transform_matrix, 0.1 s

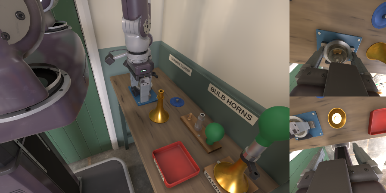R 306 -12 160, 1 0 -100, 1 -100 0, 94. L 392 154 66, 0 0 -100, -1 -100 0, 87. Base. Camera 168 -416 474, 29 72 -63, 93 -37 0
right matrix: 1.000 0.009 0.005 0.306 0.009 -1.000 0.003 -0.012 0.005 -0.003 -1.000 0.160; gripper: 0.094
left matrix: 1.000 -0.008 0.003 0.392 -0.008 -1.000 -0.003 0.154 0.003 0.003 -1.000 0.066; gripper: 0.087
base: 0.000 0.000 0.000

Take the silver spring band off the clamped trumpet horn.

right matrix: 1.000 0.009 0.006 0.305 0.009 -1.000 0.004 -0.012 0.006 -0.004 -1.000 0.160
left matrix: 1.000 -0.008 0.003 0.391 -0.008 -1.000 -0.004 0.154 0.003 0.004 -1.000 0.081; gripper: 0.076
